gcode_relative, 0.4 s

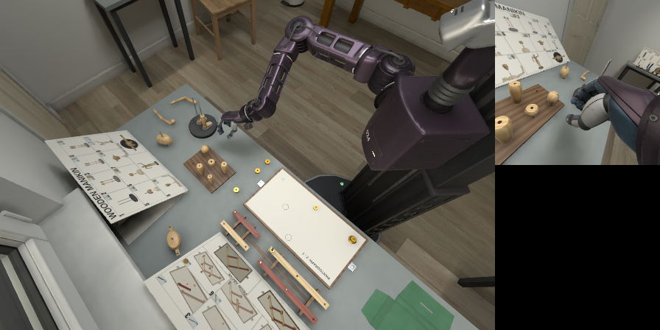R 563 -175 830, 32 26 -91, 83 -54 14, 19, tips 13 23 104, 20 55 105, 5 55 106, -8 34 55, -18 33 50. Base. Camera 480 363 1606, 0 -46 -89, -100 3 -2

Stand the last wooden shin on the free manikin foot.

G91 G1 X17.8 Y82.9 Z0.2 A-1.3 B-1.3 C12.5 S19.1
